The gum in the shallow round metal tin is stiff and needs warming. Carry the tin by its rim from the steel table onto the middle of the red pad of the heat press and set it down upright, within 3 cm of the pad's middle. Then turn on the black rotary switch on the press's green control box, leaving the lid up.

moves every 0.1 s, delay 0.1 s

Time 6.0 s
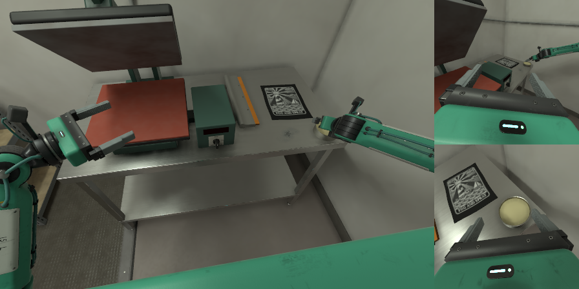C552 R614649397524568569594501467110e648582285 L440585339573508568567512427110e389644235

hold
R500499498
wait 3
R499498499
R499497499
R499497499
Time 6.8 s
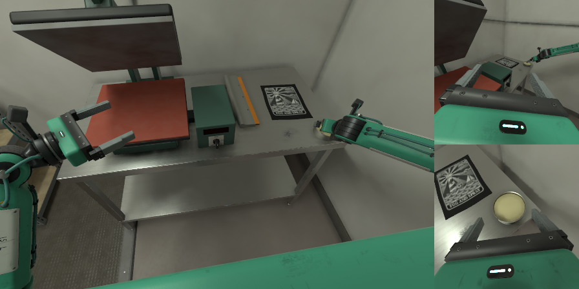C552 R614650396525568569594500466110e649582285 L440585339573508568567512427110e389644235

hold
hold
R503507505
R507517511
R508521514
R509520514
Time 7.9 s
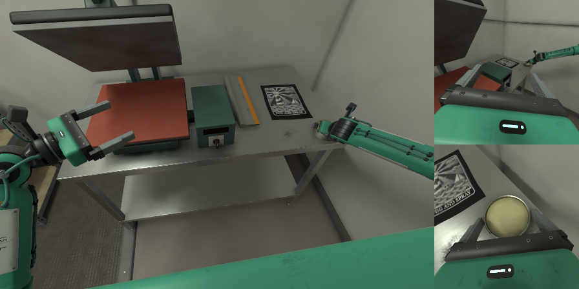C552 R620663408525568569594500466110e642591291 L440585339573508568567512427110e389644235

hold
hold
R500498499500501500460
R499498499500501500460
R499499499501500500460
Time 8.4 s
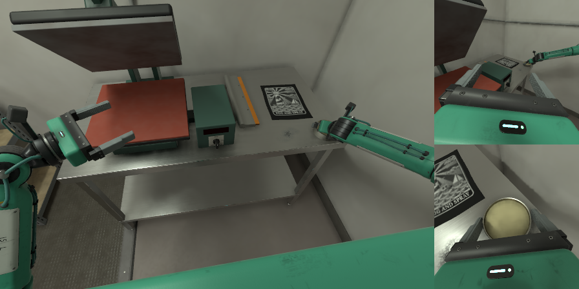C552 R621663409525568568594500466102e642591292 L440585339573508568567512427110e389644235

R499499499501499500490
R500499499500500500490
R500499499500500500490
hold
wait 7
R498486499
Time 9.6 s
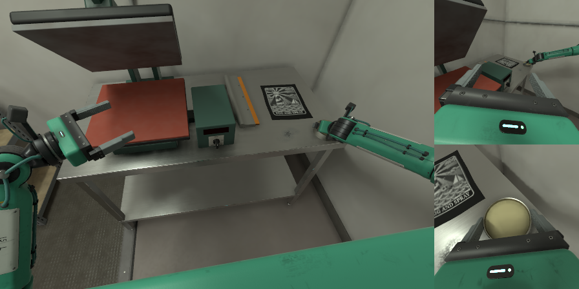C552 R621663409525568569594500466102e642591292 L440585339573508568567512427110e389644235

R493473499500499500500
R477466500500497500500
R461467499500495500500
R451472499500494500500
R448476500500493500500
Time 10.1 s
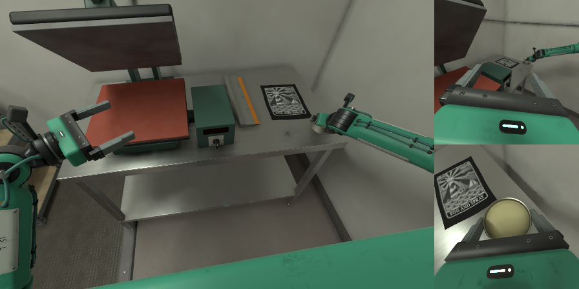C552 R608650409521568570596500471102e642588293 L440585339573508568567512427110e389644235

R448478500500493500500
R447477500501493500500
R448477499501493500500
R447477499500492500500
R447477499500492500500
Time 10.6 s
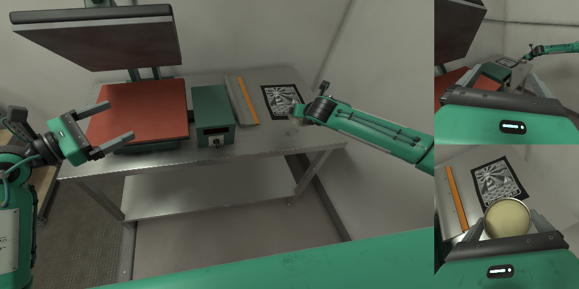C552 R580638408511568572599500485102e635590302 L440585339573508568567512427110e389644235

R448478499500493501500
R447477499500493501500
R447478499500493500500
R447481498501492500500
R445482498501492500500
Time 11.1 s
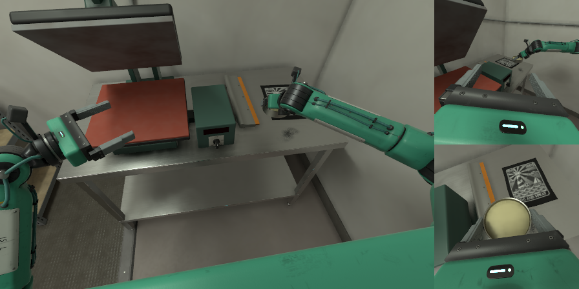C552 R550627408501569573600500499102e623593314 L440585339573508568567512427110e389644235

R445486498500492500500
R445490499500491500500
R444493499501491500500
R444496498500491501500
R443498497500491501500
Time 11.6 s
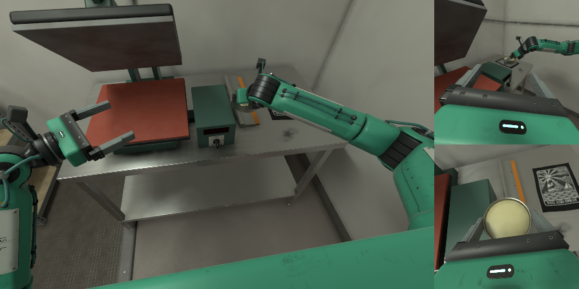C552 R520622408489568572599500515102e605596326 L440585339573508568567512427110e389644235

R444499498501491500500
R444498498501491500500
R444498497500491500500
R444499497500490500500
R444499498501490501500
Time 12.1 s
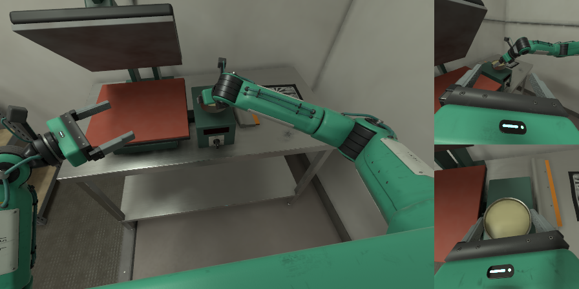C552 R488622407477569569595500532102e584597334 L440585339573508568567512427110e390644235

R445499498500491501500
R446500499500491500500
R445501502500491500500
R446502504500491501500
R448503506501492501500
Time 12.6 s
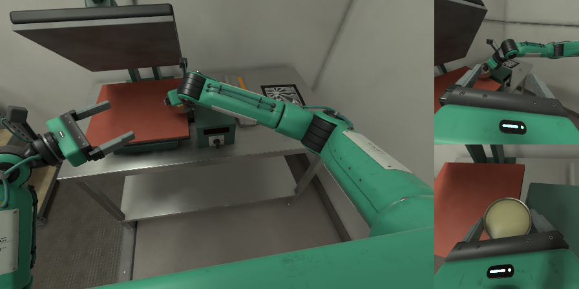C552 R457623408465569563587500548102e560595338 L440585339573508568567512427110e390644235

R449504508501492500500
R450505510500492500500
R452505511500493501500
R456508510501494501500
R464509509501495500500
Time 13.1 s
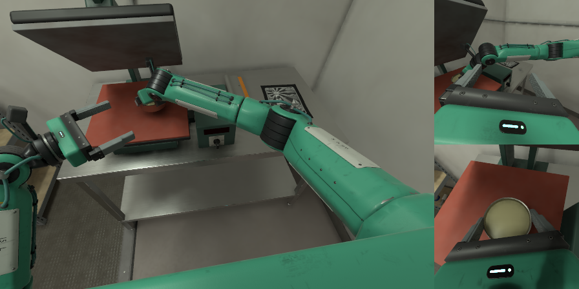C552 R426628413455569557579501562102e532590336 L440585339573508568567512427110e390644235

R478510506501497500500
R490510502
R499506500
hold
R502499499
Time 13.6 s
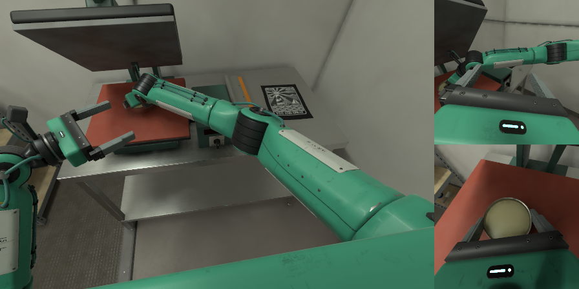C552 R419632415453568556577500564102e522588332 L441585339573508568567512427110e390644235

R501499499
hold
hold
hold
R503497499
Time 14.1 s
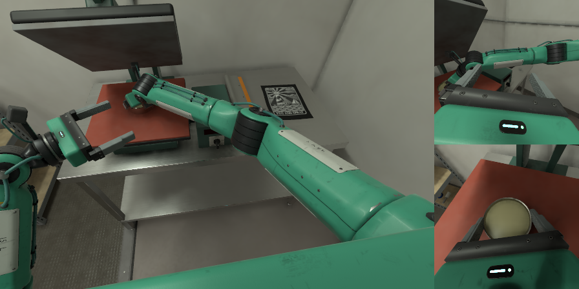C552 R419633416453568556577500564102e522588332 L440585339573508568567512427110e390644235

R504497499
hold
hold
hold
R501500498
R501502498
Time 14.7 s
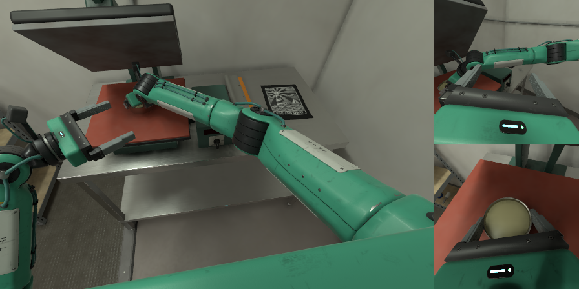C552 R419633416453568556577500564102e522589332 L440585339573508568567512427110e390644235

hold
R502501499500500500510
hold
hold
hold
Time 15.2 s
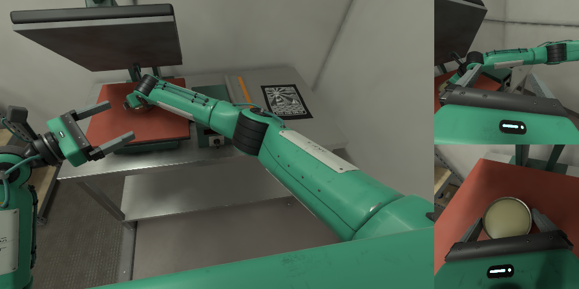C552 R419633416453568556577500564110e522589332 L440585339573508568567512427110e390644235

R502497497
R508490491
R514482483
R519477479
R521475476
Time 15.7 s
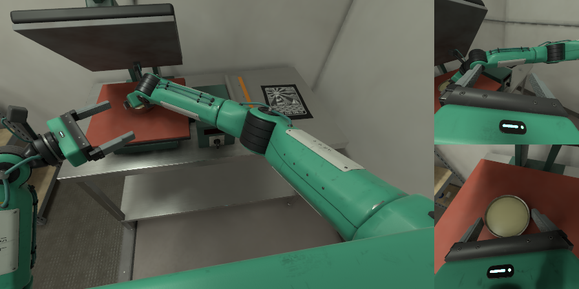C552 R423628411453568556577500564110e533590336 L441585339573508568567512427110e390644235

R524479472501501501500
R527485468503503503500
R531492465505505504500
R534498463507506505500
R534500462507506506500e538528489
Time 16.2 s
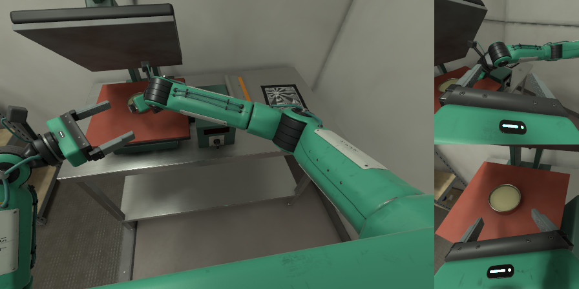C552 R437620395454562563580500559110e555597337 L440585339573507568567512427110e390644235

R535500461508506506500
R535502463508507505500
R536505465509507505460
R538509468510508505460
R540514472510508506460
